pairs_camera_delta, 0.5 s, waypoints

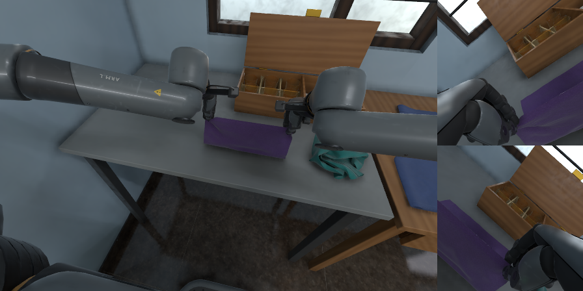R 200 -42 545, -1 66 75, 13 -74 66, 0, tips 18 47 121, 24 58 125, 6 51 121, -14 43 56. L -29 -89 579, -1 66 75, -11 74 -66, 0, tips 16 -46 121, 24 -54 124, 6 -48 121, -14 -43 57. Base. Head 12 49. Camera 507, 0 -66 -75

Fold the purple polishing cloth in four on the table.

R: position x=+12 y=-25 z=+45 rotation rx=-1.0 ry=-0.4 rz=+0.3 thumb thumb_x=+2 thumb_y=+16 thumb_z=-8 index index_x=-1 index_y=-13 index_z=-5 middle middle_x=+0 middle_y=-6 middle_z=-3 ring ring_x=+0 ring_y=+0 ring_z=+0 | L: position x=+12 y=-24 z=+47 rotation rx=-1.1 ry=+0.2 rz=+0.2 thumb thumb_x=+4 thumb_y=-18 thumb_z=-9 index index_x=-1 index_y=+13 index_z=-6 middle middle_x=+0 middle_y=+6 middle_z=-3 ring ring_x=+0 ring_y=+0 ring_z=+0 | base forward=+0 left=+0 turn_left=+0.0 | head pan=+0.0 tilt=-0.1
